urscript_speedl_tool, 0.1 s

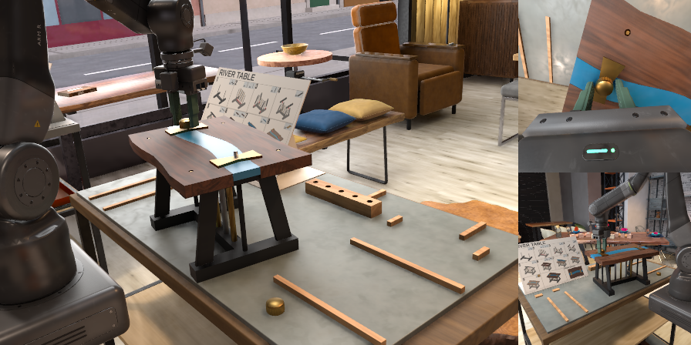R -185 286 1133, 0 100 0, 82 0 -57, 37. Base. Camera 532, -3 35 94, 100 8 0

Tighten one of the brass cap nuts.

speedl(in_tool([0.000, 0.000, 0.000, 0.00, 0.00, 0.00]), a=5)
rq_move(254)
set_base([0.000, 0.000, 0.00])
